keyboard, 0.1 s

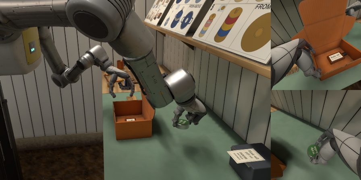R 173 408 760, -24 91 34, 93 12 34, 32, tips 13 16 134, 17 79 135, 7 48 68, -11 46 61. L -65 398 1015, 7 92 -37, -99 3 -12, 42, tips 13 -11 130, 16 -91 132, 7 -47 80, -11 -43 71. Base. Camera 1304, 0 35 94, 100 1 0

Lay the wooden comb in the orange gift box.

R> a19 r7 s11 x15 L> a1 f5 w22 x1
